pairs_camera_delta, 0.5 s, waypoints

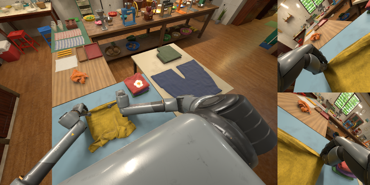R -149 55 760, -3 48 88, -32 -84 44, 0, tips 15 51 118, 24 53 123, 6 59 124, -13 52 121. L -401 146 703, -4 48 88, 42 80 -42, 0, tips 16 -43 122, 24 -56 125, 6 -57 125, -13 -50 121. Base. Camera 748, 0 -55 -83

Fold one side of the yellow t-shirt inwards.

R: position x=-7 y=-40 z=-53 rotation rx=+5.9 ry=-8.9 rz=-8.4 thumb thumb_x=+6 thumb_y=+17 thumb_z=-9 index index_x=-1 index_y=-15 index_z=-7 middle middle_x=+0 middle_y=-9 middle_z=-4 ring ring_x=+0 ring_y=+1 ring_z=+0 | L: position x=+0 y=-25 z=-62 rotation rx=+6.0 ry=+0.2 rz=+4.8 thumb thumb_x=+5 thumb_y=-28 thumb_z=-14 index index_x=-2 index_y=+20 index_z=-9 middle middle_x=+0 middle_y=+10 middle_z=-4 ring ring_x=+0 ring_y=-1 ring_z=+0 | base forward=+0 left=+0 turn_left=+0.0
